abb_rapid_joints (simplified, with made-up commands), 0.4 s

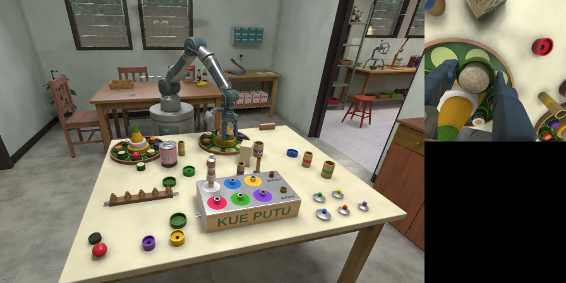R joints -47 40 96 -8 46 -153, 438 408 112, 4 -9 -99, 43 -90 10, 68. Torso joints 269. Base. Camera 1659 358 694, -89 -2 -45, -3 100 1
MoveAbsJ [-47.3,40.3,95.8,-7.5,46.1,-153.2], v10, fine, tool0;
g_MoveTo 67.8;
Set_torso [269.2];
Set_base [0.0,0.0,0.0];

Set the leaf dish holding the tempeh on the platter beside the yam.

MoveAbsJ [-55.2,45.5,91.6,-7.5,43.9,-161.1], v300, fine, tool0;
g_MoveTo 66.3;
